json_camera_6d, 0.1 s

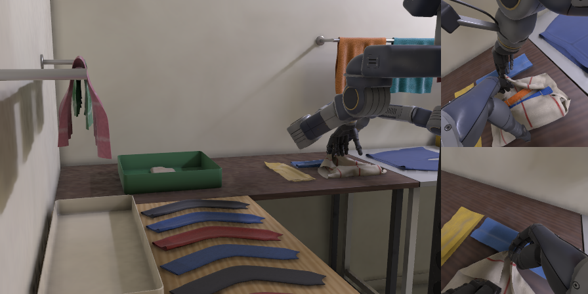R 464 30 2046, -39 90 -19, -38 3 92, 0, tips 16 42 123, 21 56 125, 4 53 124, -13 51 121, -28 53 109. L 514 21 1915, 23 97 5, 25 -1 -97, 96, tips 15 12 123, 21 -106 124, 4 -106 126, -12 -107 122, -28 -105 102. Base. Camera 468, 0 -98 -19
{"right": {"position": [0.464, 0.030, 2.046], "rotation": [-0.836, -0.436, -0.332, -0.383, 0.032, 0.923], "gripper": 0.000, "thumb": [0.016, 0.042, 0.123], "index": [0.021, 0.056, 0.125], "middle": [0.004, 0.053, 0.124], "ring": [-0.013, 0.051, 0.121], "little": [-0.028, 0.053, 0.109]}, "left": {"position": [0.514, 0.021, 1.915], "rotation": [0.941, -0.233, 0.245, 0.250, -0.008, -0.968], "gripper": 0.096, "thumb": [0.015, 0.012, 0.123], "index": [0.021, -0.106, 0.124], "middle": [0.004, -0.106, 0.126], "ring": [-0.012, -0.107, 0.122], "little": [-0.028, -0.105, 0.102]}, "base": [0.000, 0.000, 0.000]}

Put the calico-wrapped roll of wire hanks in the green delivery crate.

{"right": {"position": [0.441, 0.033, 2.039], "rotation": [-0.832, -0.433, -0.345, -0.397, 0.032, 0.917], "gripper": 0.000, "thumb": [0.017, 0.052, 0.119], "index": [0.021, 0.049, 0.123], "middle": [0.004, 0.053, 0.124], "ring": [-0.013, 0.051, 0.121], "little": [-0.028, 0.052, 0.109]}, "left": {"position": [0.493, 0.023, 1.908], "rotation": [0.933, -0.235, 0.272, 0.275, -0.019, -0.961], "gripper": 0.096, "thumb": [0.015, 0.012, 0.123], "index": [0.021, -0.106, 0.124], "middle": [0.004, -0.105, 0.125], "ring": [-0.012, -0.107, 0.121], "little": [-0.028, -0.105, 0.102]}, "base": [0.002, -0.009, -0.020]}
